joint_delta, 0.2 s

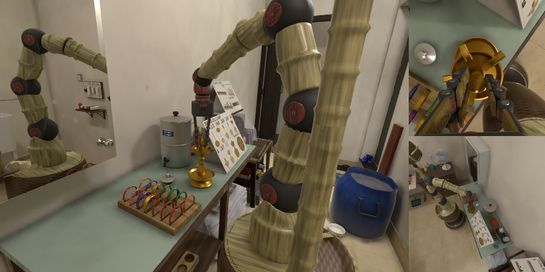R joints 32 -10 23 103 0 64 25, 407 -236 212, 0 0 -100, -84 -54 0, 26. Torso joints 34. Base. Camera 8 547 501, 42 -86 -29, -89 -45 2

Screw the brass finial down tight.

R503499500502507499784491 B500500500
